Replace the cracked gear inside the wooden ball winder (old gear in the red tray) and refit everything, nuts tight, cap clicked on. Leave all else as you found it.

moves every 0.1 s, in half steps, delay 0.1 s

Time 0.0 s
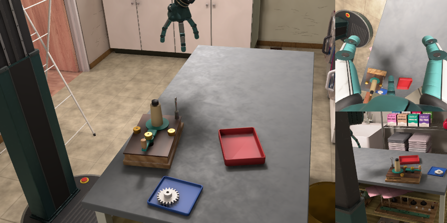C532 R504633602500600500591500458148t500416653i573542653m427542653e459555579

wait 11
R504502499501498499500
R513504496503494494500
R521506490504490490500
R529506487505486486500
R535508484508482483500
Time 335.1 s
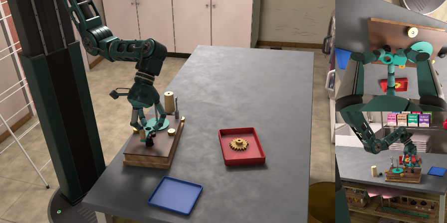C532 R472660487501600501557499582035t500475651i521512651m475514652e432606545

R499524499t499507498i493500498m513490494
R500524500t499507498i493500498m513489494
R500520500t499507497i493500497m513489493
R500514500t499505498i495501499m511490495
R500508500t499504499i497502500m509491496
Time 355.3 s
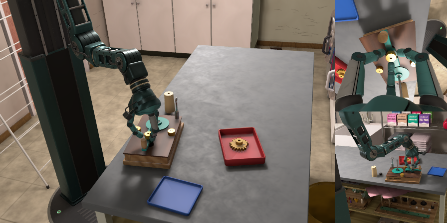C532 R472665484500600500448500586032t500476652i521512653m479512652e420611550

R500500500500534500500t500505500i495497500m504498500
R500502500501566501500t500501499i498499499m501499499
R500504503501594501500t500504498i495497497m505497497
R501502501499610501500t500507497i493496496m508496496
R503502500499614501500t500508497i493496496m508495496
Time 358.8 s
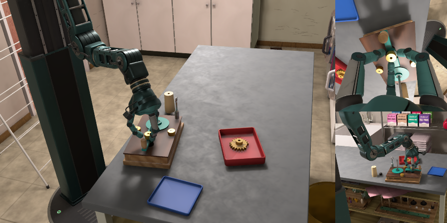C532 R472665484500600499448500585032t500476652i521512652m479512652e420611550

R499500501500516500500t500504500
R500500500500534500500t500504500i497498500m504498500
R501502501501566501500t500499500i497498500m504498500
R500504503501596501500t500501500i499499500m501500500
R500502500500610500500t500505498i496498498m504497498
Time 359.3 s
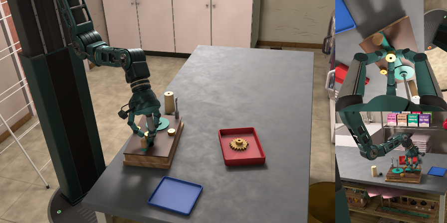C532 R472665485500600501473500596024t500479653i517510652m483510652e422610549

R501500499499612501500t500510496i492495496m509495495
R501500499499612501500t500512495i488493494m513492493
R501500499500614500500i490494494
R500498500500614500500m512493494
R499498499500612500500i490494495
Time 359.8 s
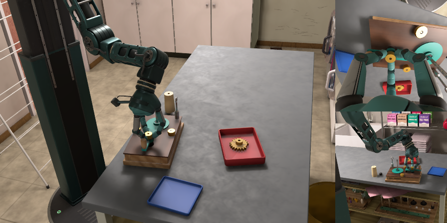C532 R472666485500600500567500574021t500480652i516509651m484509652e435603541

R499498499501612501500
R497498500501606501500
R497498500501568501500
R496498501500526500500
hold
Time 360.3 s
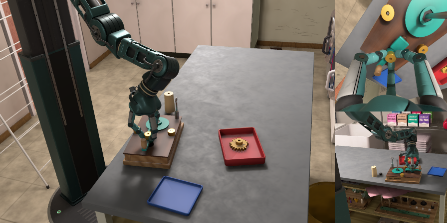C532 R472666484500600500600500493021t500480652i516509651m484509652e445591528

hold
Rt500507497i492495496m509494495
R499498501500494500500t500502499i497498499m503498499
R497496500500482500500t500499500i501500500m499500500
R497496500500464500500t500499500i501501500
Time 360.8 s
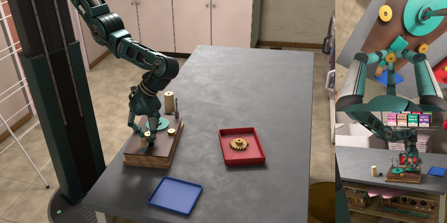C532 R472665484500600500600500492022t500480652i516509651m483510652e445591528

R499498501500432500500t500498500i501501500m499501500
R501500501501404499500t500497500i501501499m499501499
R500500503500390500500i502501499m498501499
R500500500499386499500
R499500501499386499500t500499500i502501501m498501500
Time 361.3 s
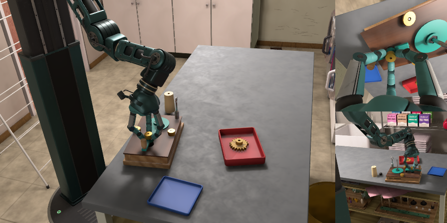C532 R472665484500600501584500555027t500477652i518511651m481511652e438600538

R499500501499388499500t500499500i502501501m498501501
R497500500500388500500t500499500i502501501
R499500499500388500500
R499500499499390499500
R500500500499396499500
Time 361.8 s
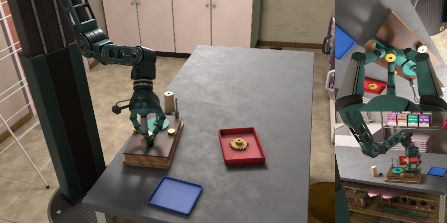C532 R472665485500600501496499600032t500476652i521512652m479512652e425609548

R499500499497432500500
R500500497499472499500
hold
R500500500500500500500
hold
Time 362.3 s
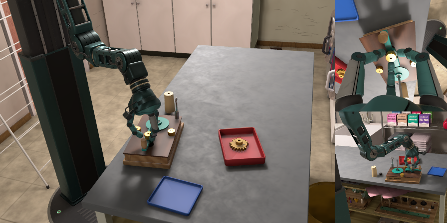C532 R472665484500600500448500585032t500475652i521512652m479512652e420611549

Rt500502500i499500500m502499500
R499500501500502500500t500504500i497498500m504497500
R499500501500504500500t500504500
R501500501500514500500t500504500i497498500m505497500
R501502501500530500500t500499500i497498500
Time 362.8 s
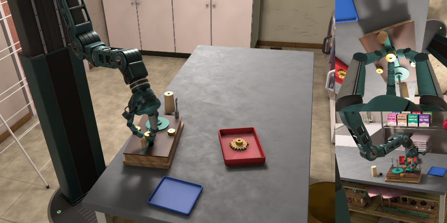C532 R472665484500600500449501586027t500479652i519511652m482511653e420611550

R500502500501562501500t500499500i497498501m501500500
R499504501501594501500t500504499i497498499m505497498
R501502499500610500500t500510497i492496496m509494495
R501502499500612500500t500513495i489493493m514492492
R500500500500614500500
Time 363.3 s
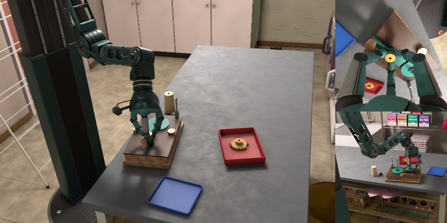C532 R472665485500600500510500600022t500479653i516509652m484509653e426608547

R500500500500614500500
R500500500500614500500
R499500499501612501500
R499500499501612501500
R497498500501608501500
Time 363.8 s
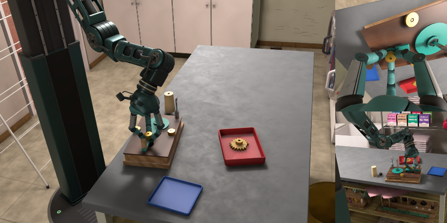C532 R472665484501600500591499543021t500480652i515509651m484509652e440598536

R496498501501572501500
R496498501501530501500
hold
hold
Rt500509496i492495496m510494495
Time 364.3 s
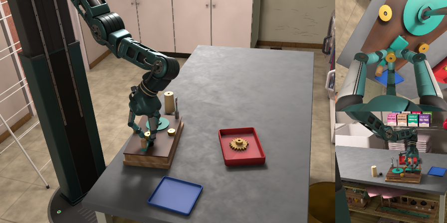C532 R472665484499600500600501490021t500480652i516509651m484509652e445590528

R497500503500494500500t500503499i497498499m504498499
R497498503500480500500t500499500i501500500m499500500
R499496501500462497500t500499500
R499498501500432497500t500498500i501501500m499500500
R500500500499404499500t500497500i502501500m499501499
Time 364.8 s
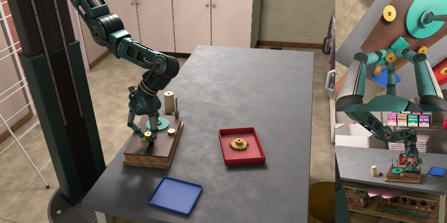C532 R472665484500600500600500504024t500479652i517510652m482510653e444592530

R500500500500390500500t500497500i503502500m498501499
R500500500500386500500i502501500
R500500500497386500500t500499500m498501500
R499500501497386500500t500499500i501501500m498501500
R499500501499388499500
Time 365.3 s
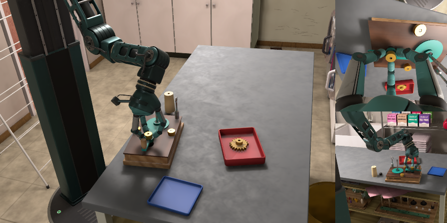C532 R472665484500600501555500584030t500476652i520511652m480511652e433605543

R499500501500388500500i502501500
R499500499500390500500
R499500499499398499500
R500498497499432499500
R499500499499472499500
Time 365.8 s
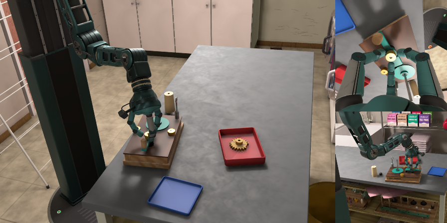C532 R472665485500600500459500591033t500475652i522512652m479512652e421610549

R500500500
hold
hold
hold
Rt500505500i497498501m503498501
R500500500501504501500
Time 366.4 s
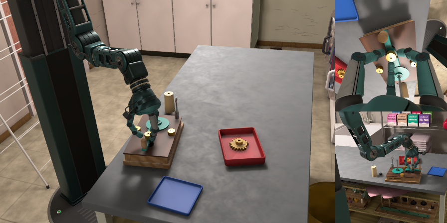C532 R472665484500600500448501586033t500475652i522512652m479512652e420611550

R500500500500516500500t500505500i496498500m504498500
R500500500500534500500t500502500i495497500m505497500
R499504501500566500500t500503499i496498498m504498498
R499504501501596501500t500507497i492496496m508495496
R501502501501610501500t500511495i488493493m512493493
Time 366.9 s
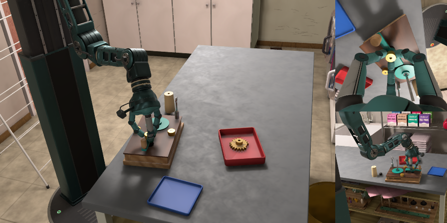C532 R472665484500600500482500598023t500480653i517510652m483510652e422610549

R500502500500612500500
R500502500499614501500
R500500500500614500500m511493494
R500500500500612500500m511493494
R500500500501612501500i490494495m511493494
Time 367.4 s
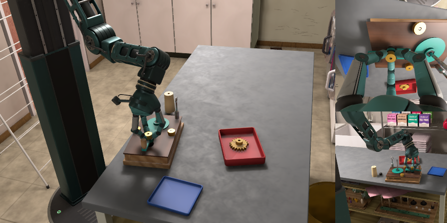C532 R472665484501600500575500567021t500481652i516509651m484509652e435603541

R500500500501614501500
R499500501501606501500
R499498501501566501500
R499498501500526500500
hold
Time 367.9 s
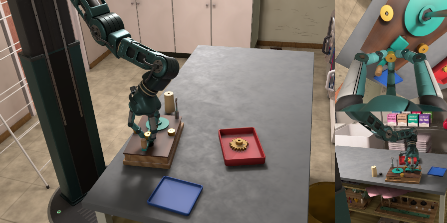C532 R472665484500600500600500492021t500481652i516509652m484509652e445591528

hold
R499500501t500507497i492495496m508494496
R499500501500494500500t500502499i497498499m503498499
R499498501500482500500t500499500i501500500m499500500
R499496501500464500500t500498500i501501500
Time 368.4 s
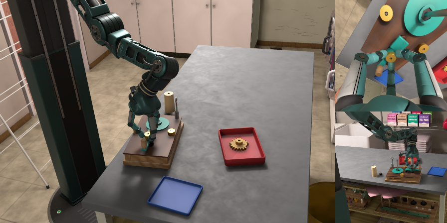C532 R472665484500600500600500494022t500480652i517510652m483510652e444591528

R499498501500432500500t500498500i502501500m499501500
R501498501500404500500t500497500i502501500m499501499
R501500501500390500500i502501500m498501499
R500500500500388500500
R497500500500388500500t500499500i502501500m498501500
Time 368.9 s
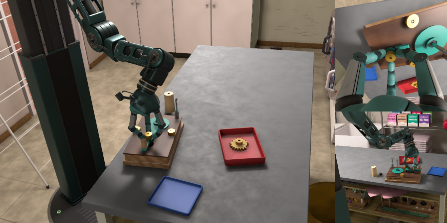C532 R472665485500600501578500563029t500477652i519511652m480511651e438600538

R497500500499388499500t500499500m499501501
R499500501499386499500t500499500
R500500500500388500500t500499500i501501500
R499500499500390500500m499500500
R499500499499396499500
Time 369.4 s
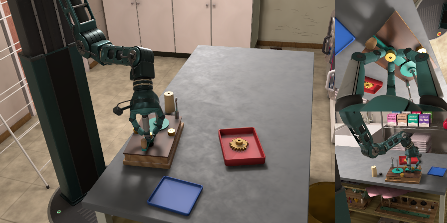C532 R472665485500600501486499599032t500476652i521512652m479512652e425609548

R500500497497432497500
R500500497499474499500
hold
R499500501500500500500
hold
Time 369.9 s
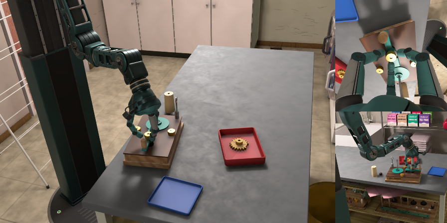C532 R472665484500600500449500586033t500475652i521512652m478513652e420611549

hold
Rt500502500i499499500m501499500
R500500500501504501500t500504500i497498500m504498500
R501500501501516501500t500504500
R501500501500534500500t500504500i497498500m504498500
R500504500500566500500t500499500i497498500m504498500
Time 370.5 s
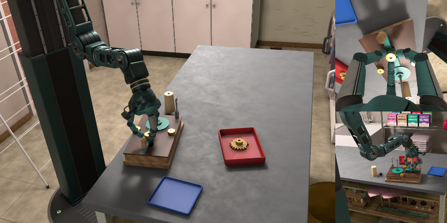C532 R472665484500600500456500590027t500479652i519511652m481511652e420610549

R499504501500594500500t500499500i497498500
R500502500500610500500t500504499i498499499m503498499
R501500499500614500500t500509497i493496497m507496496
R501500499499614501500t500513495i489494494m512493493
R501500499499612501500
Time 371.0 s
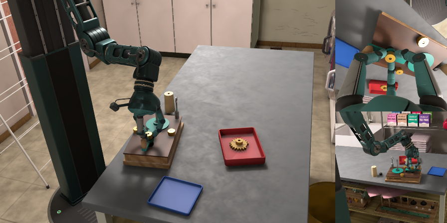C532 R472665485501600500542499591021t500480652i515509651m483510652e429607546

R501498499500612500500m512493493
R501498499501614499500
R500498497503614500500
R499498499501606501500
R497498500501568501500
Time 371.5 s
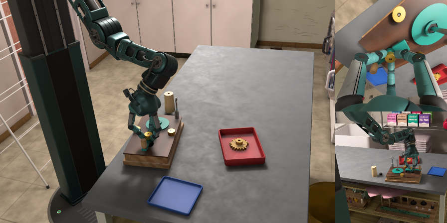C532 R472666485500600500599500512020t500480652i515508651m483510652e442595533

R497496500500526500500
hold
hold
Rt500508497i493496497m510494496
R497498500500494500500t500502499i498499499m503498499
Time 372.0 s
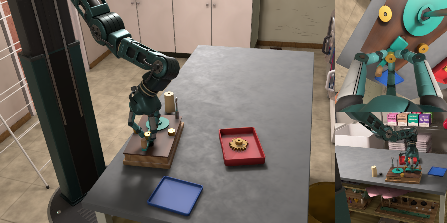C532 R472666485500600500600500491020t500481652i515508651m483510652e445591528

R497496500500482500500t500499500i501500500m499500500
R497496500500464497500t500498500
R499496499500432497500t500498500i501501500m499501500
R500500500500402500500t500498499i501501499m498501499
R500500500500390500500t500497500i501501499
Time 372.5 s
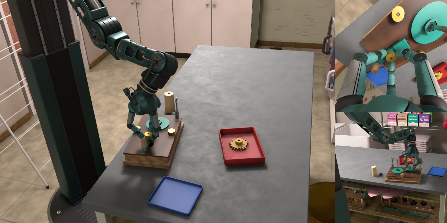C532 R472665484500600500596500527026t500478652i517510652m481511652e442595532

R500500500500388500500t500498500
R500500500499388499500i502501500m499501500
R499502501499386499500
R499500501499388499500i501501501
R499500501500388500500t500499500i502501501
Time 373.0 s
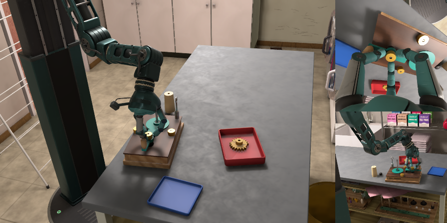C532 R472665484500600501526499596030t500476652i519511651m480512652e430606545

R497500500500390500500i502501501m499501501
R499500499499396499500
R500500497497432497500
hold
R500500500500496500500
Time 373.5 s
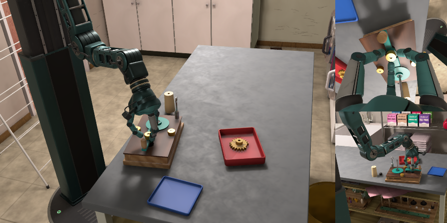C532 R472665484501600500449501586033t500475652i521512652m478512653e420611550

hold
Rt500501500i499499500m502499500
Rt500504500i497498500m504497500
R499500501500502500500
R499500501500514500500t500504501i497498501m505497500
R500502500500532500500t500504501i497498501
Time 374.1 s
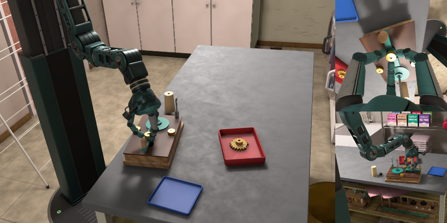C532 R472665484501600500449500586027t500478652i519511652m481511653e420611550

R500502500501562501500t500502499i498499499m503498499
R499504501501592501500t500505497i494496496m507496496
R500504500501610501500t500509495i490494494m511494494
R500502500499614501500t500511495i489494494m512493493
R500500500499614501500
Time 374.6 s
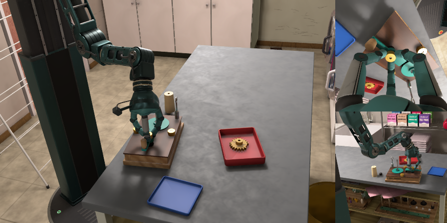C532 R472665484500600501510499600021t500479652i516509651m484509652e426608547

R500500500500614500500
R499500501500612500500
R499500501501612501500
R499500501501612501500
R499500501501608501500
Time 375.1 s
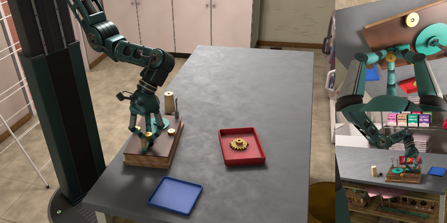C532 R472665484500600499590500543021t500480652i516509651m485509651e440598536

R496498501501572501500
R497498503500528500500
R497500503500506500500
hold
hold
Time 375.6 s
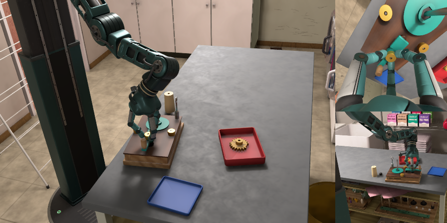C532 R472665484500600499600500491021t500480652i516509651m484509652e445591528

R499500501501496499500t500507496i492495496m509494495
R499500501501494499500t500503499i497498499m504498499
R497498503500482500500t500499500i501500500m499500500
R497496503500464500500t500499500
R499498501499430499500t500498500i501501500m499501500
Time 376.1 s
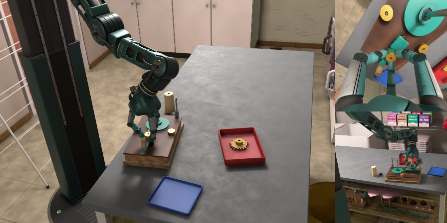C532 R472665484500600500600500495023t500479652i517510652m483510652e444591528

R500500500499402499500t500497500i502501499m499501499
R500500500500388500500t500498500
R500500500500386500500
R500500500497386500500t500499500i501501501m498501500
R499500501499388499500i502501501
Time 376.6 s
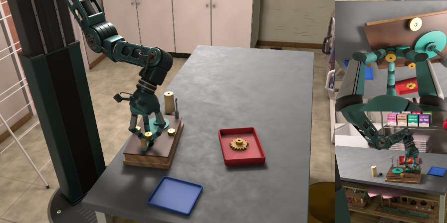C532 R472665484500600501570499571028t500477652i519511651m481511652e436602540

R499500501499388499500i502501501
R499500499499388499500m499501501
R499500499499390499500t500499501
R499498499499396499500
R499498499497432500500
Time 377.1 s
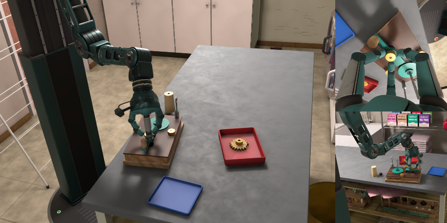C532 R472665485500600501476499597032t500476652i521512652m479512652e422610549

hold
R500502500500496500500
hold
Rt500503500i499500501m502499500
Rt500506500i497498501m505497500
